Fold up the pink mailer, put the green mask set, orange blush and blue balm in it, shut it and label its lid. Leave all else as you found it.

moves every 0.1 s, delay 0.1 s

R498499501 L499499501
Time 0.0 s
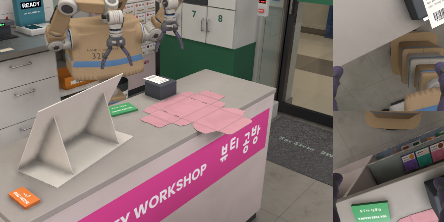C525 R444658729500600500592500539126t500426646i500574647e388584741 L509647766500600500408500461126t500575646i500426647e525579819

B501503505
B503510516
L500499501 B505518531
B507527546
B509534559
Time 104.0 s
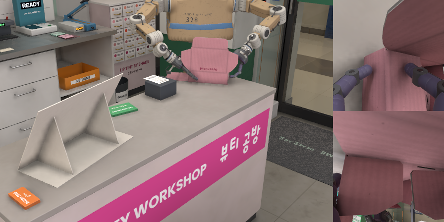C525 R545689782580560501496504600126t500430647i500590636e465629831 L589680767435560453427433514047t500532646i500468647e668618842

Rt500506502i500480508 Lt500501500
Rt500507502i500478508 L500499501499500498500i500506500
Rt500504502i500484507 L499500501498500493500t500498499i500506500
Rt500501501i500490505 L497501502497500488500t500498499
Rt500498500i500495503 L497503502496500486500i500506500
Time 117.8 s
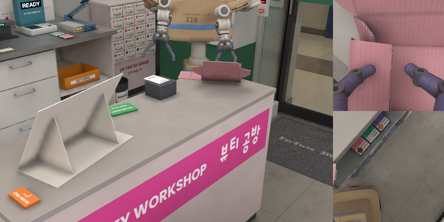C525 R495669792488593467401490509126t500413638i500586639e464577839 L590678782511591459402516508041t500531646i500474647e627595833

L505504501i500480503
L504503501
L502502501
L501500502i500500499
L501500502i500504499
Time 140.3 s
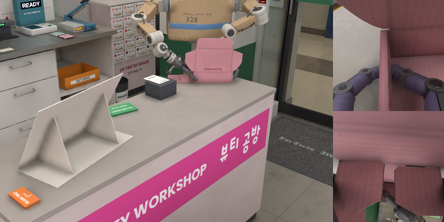C525 R545689780580560501497502600126t500421644i500580644e467627830 L594690773504562422400505499003t500509642i500490643e639617832

hold
hold
Rt500504502i500492503 L500508503499500498500t500490495i500519491
Rt500510504i500482506 Lt500499500i500502500
Rt500518506i500470508 L499508503499499498500t500502500i500498500
Rt500527508i500459509 L499509502t500503500i500497500
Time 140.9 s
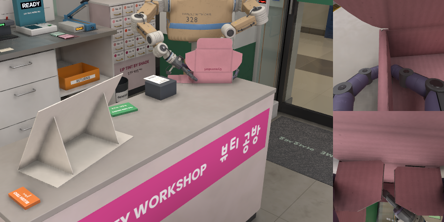C525 R544689780580560501497502600126t500423644i500577644e467627830 L594691773504563422400506500005t500510643i500488644e639617832

Rt500527507i500458507 L499508502
Rt500519506i500470507 L500507502497500499500
Rt500512504i500480506 L500508502i500501500
Rt500508503i500486505
Rt500506502i500490504 Li500502499
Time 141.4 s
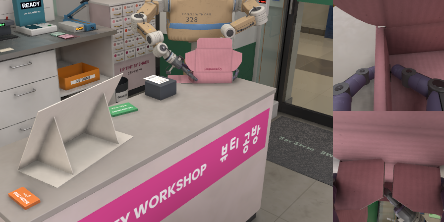C525 R544689780580560501497502600126t500425645i500575645e467627830 L593692773504565424400507501011t500512643i500485644e638617832

Rt500504502i500492503
Rt500503502i500494503 Li500503499
Rt500504502
Rt500507503i500491504 L501506501496499499500t500508501i500496500
Rt500509503i500488504 L501500501498499501500t500519503i500486502
Rt500508503 L501492502501498503500t500524503i500482502
L502482503506498503500t500523503i500487502
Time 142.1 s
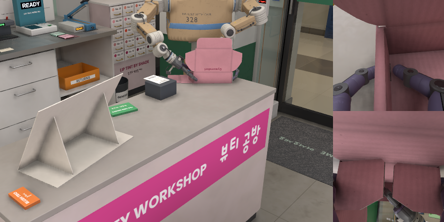C525 R544689780580560501497502600126t500424645i500577645e467627830 L594692774504566425400506500019t500517643i500482644e639617832

Rt500508503i500486505 L502472506512499501500t500510501
Rt500511504i500481506 L501468511516499500500t500499501e497468500
Rt500512504i500480506 L501467513517499500500t500494500e493459502
Rt500511504i500482506 L506468512518499500500e496458505
Rt500508503i500486505 L512473511517499500500e500463507
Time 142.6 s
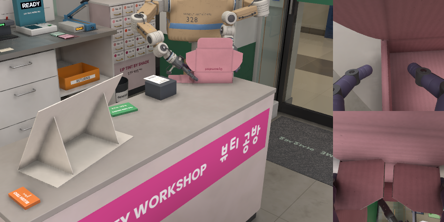C525 R545689780580560501497502600126t500425645i500575645e466627830 L594679777503581441400504499049t500534646i500469646e639603832

Rt500506502i500489504 L516484509514499500500e503476506
Rt500504502i500490504 L516494507512500500500
Rt500504502i500492503 L512502505510500500500
Rt500503502i500493503 L507506503506499500500
Ri500494502 L503509503503499500500
